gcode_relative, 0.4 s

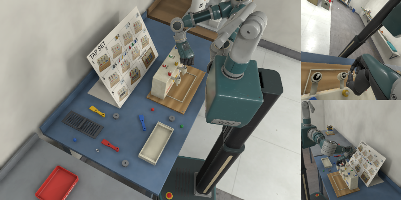R 173 -381 1006, -1 -1 -100, -65 76 0, 2, tips 17 34 106, 19 57 108, 6 44 67, -10 42 59, -21 41 54. Base. Camera 304 675 2042, 2 -60 -80, -99 -13 7

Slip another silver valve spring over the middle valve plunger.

G91 G1 X-1.2 Y-0.8 Z-7.9 A0.0 B0.0 C0.0 S0.6
